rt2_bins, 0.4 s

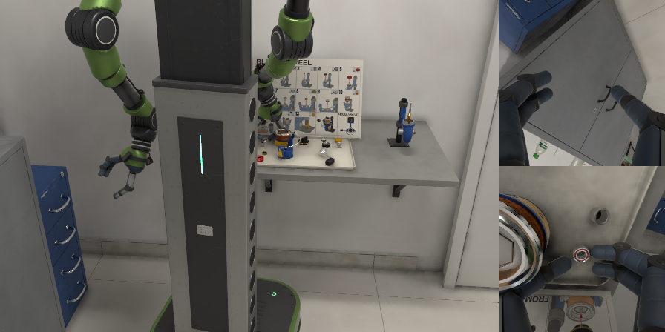R 396 -33 769, -8 15 -99, -47 86 17, 21, tips 0 -20 129, 12 18 130, -12 18 130. L -82 341 784, -23 66 -72, -54 -70 -47, 72, tips 0 45 145, 12 -44 146, -12 -44 146. Base. Camera -1352 -450 1567, 86 23 -45, 26 -97 0

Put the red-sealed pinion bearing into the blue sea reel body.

0 128 128 127 128 128 128 225 128 132 128 128 124 128 128 124 128 128 128 128 128 128 128 108 128 128 128 128 128 128 128 128 128 128 128 128
